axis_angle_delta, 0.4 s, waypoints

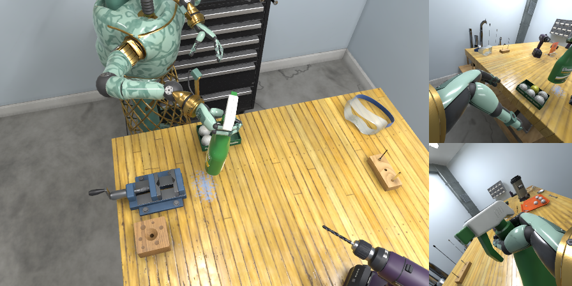R 595 -312 268, 82 53 -21, 54 -84 -1, 0, tips 12 35 102, 17 43 102, 4 39 103. L 316 -33 169, 25 -75 -61, -91 -40 11, 81, tips 13 10 103, 18 -89 104, 3 -89 105. Camera 809 -797 936, -29 49 -82, 86 52 1

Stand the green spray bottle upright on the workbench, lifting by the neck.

right position: 5.4 4.1 -0.5; rotation: -0.08 0.08 -0.99 4.4; gripper: 0.0; thumb: 0.3 1.4 -0.6; index: 0.0 -0.9 -0.3; middle: 0.0 -0.3 -0.2
left position: 0.3 0.2 -0.1; rotation: -0.13 0.97 0.22 0.1
